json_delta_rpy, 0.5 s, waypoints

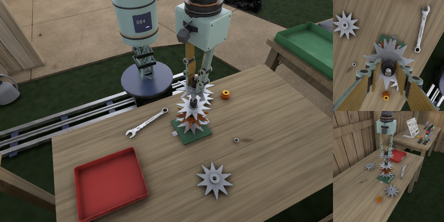R 950 -63 284, 0 0 -100, -96 -28 0, 35. Camera 1362 -327 741, -58 21 -79, 39 92 -4

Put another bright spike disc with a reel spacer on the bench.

{"arm": {"position": {"x": 1.0, "y": 11.3, "z": 105.2}, "rotation": {"roll": 0.0, "pitch": 0.3, "yaw": 0.0}, "grip": 0.13}}
